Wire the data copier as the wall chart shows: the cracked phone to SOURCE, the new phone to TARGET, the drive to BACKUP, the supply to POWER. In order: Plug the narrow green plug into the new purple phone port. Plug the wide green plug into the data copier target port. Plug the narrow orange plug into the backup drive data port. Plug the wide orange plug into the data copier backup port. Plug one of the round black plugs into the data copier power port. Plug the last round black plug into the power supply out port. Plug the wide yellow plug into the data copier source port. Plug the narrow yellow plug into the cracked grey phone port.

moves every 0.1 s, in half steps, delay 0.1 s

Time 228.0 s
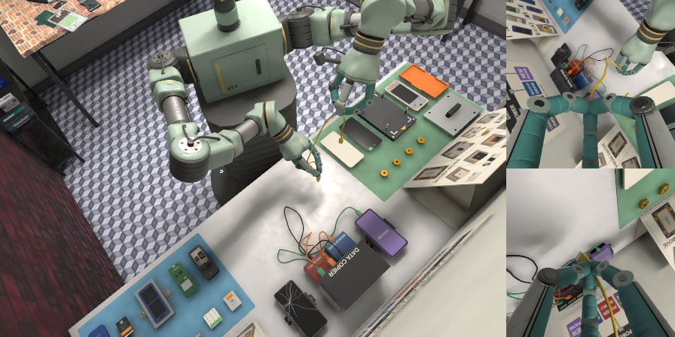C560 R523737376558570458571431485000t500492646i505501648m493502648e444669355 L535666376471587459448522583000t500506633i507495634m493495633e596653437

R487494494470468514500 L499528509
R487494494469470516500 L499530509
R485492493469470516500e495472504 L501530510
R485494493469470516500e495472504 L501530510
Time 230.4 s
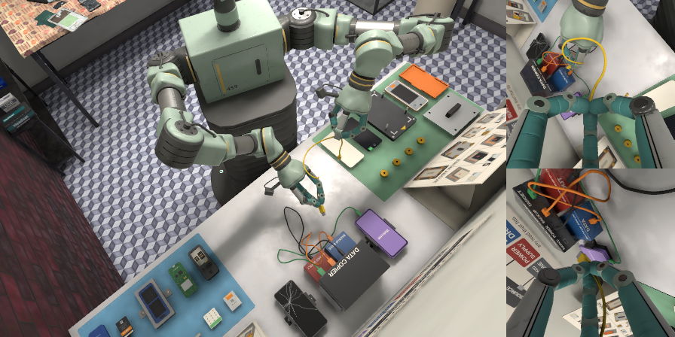C560 R522737350561557444538541583000t500492646i505501648m493502648e441656357 L538701382471586459448522583000t500506633i507495634m493495633e605676447

R516512463468480527500e504530493 L498530503
R518510464468480527500e503532492 L500528504
R517512466468478527500e508530495 L500524504
R519510467470480528500e511528498 L498522503
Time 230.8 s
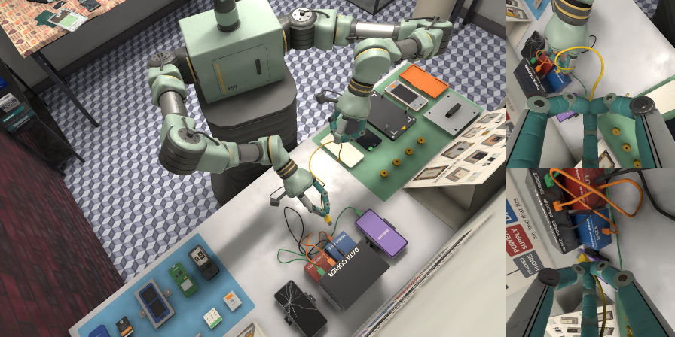C560 R525740343558556441519561577000t500492646i505501648m493502648e441662355 L538707383471587459448522583000t500506633i507495634m493495633e605680448

R519510470470480528500e516520501 L498518503
R520510472470480528500e516522501 L498516503
R520510472471480531500e519518503 L498512503
R518510476471480531500e518522502 L496508502
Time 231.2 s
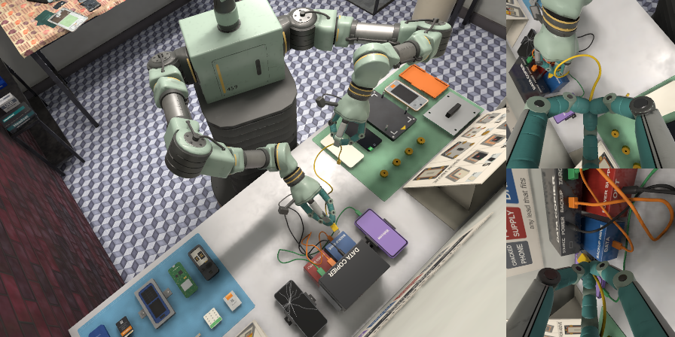C560 R529742337556555438498576565000t500492646i505501648m493502648e444666355 L538711383471586459448522583000t500506633i507495634m493495633e606683449

R518506478471482531500e521518504 L496504502
R517506480472482532500e521522504 L497502501
R516504482474482531500e520514506
R517502480476482530500e518516505
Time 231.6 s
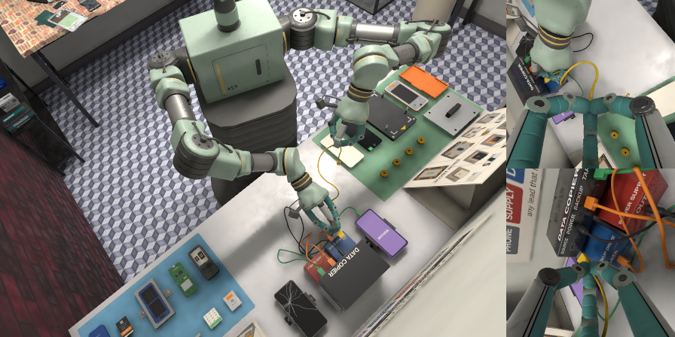C560 R533744333553554435475583549000t500492646i505501648m493502648e447669356 L538712383471587459448522583000t500506633i507495634m493495633e606684450

R515500481479486525500e512514503
R510498485488492516500e511514502
hold
L496496502
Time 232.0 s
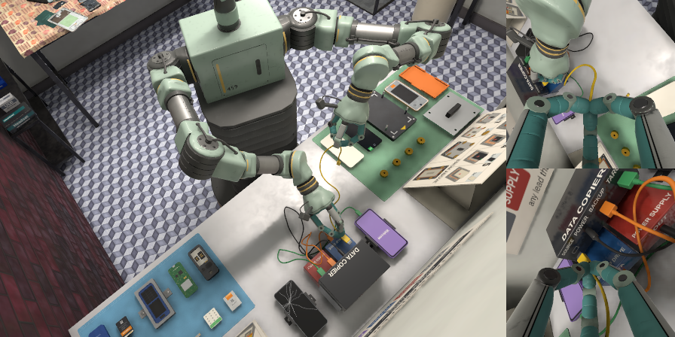C560 R536745329550554433460584537000t500492646i505501648m493502648e450671357 L538713383471586459448522583000t500506633i507495634m493495633e606684450

hold
hold
R502498501497502501500
R507498500496504502500
R510498499496504502500
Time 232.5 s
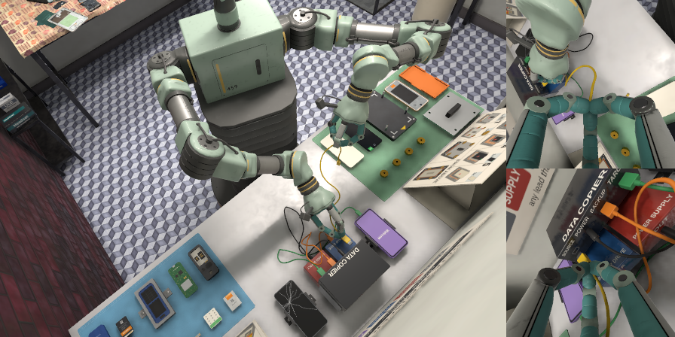C560 R536745329550554432459584537000t500492646i505501648m493502648e450671357 L538712383471587459448522583000t500506633i507495634m493495633e606684450

R508496495498504503500
R506496494
R504496493
R504496493
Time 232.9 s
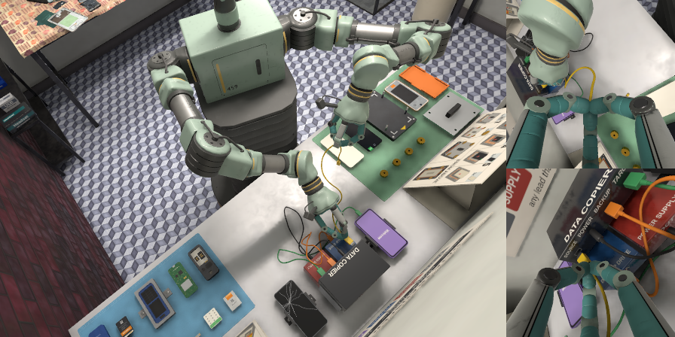C560 R538745328547554430458583536000t500492646i505501648m493502648e454671358 L538712383471586459448522583000t500506633i507495634m493495633e606684450

R504498493
R504498493
R505496492
R505496492498500499500
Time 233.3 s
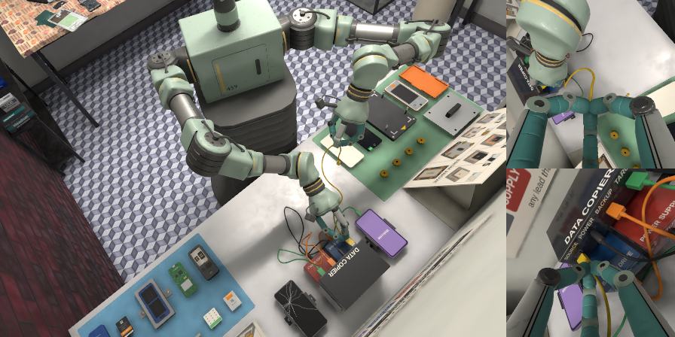C560 R538745327547554431458583537000t500493646i505502649m493503648e454672359 L538712383471586459448522583000t500506633i507495634m493495633e606684450

Rt500505498
hold
hold
Rt500505498i486492492m512493493
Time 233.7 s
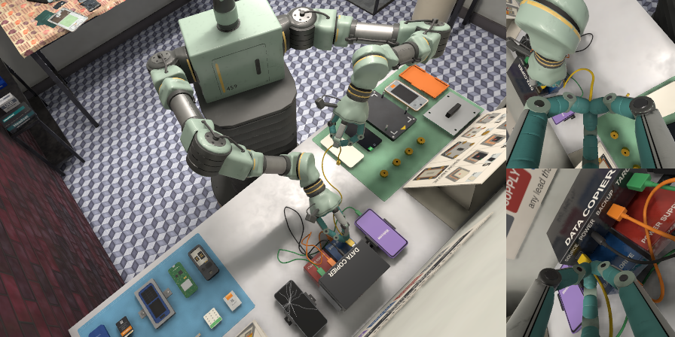C560 R539745327547554430459583537000t500494646i506503649m492504649e455672359 L538712383471586459448522583000t500506633i507495634m493495633e606684450

R501494498t500506497i485491491m514492492
Ri484491490m515492491
R503494495t500507496i483490489m516491490
R506492494t500508496i482489488m517490489
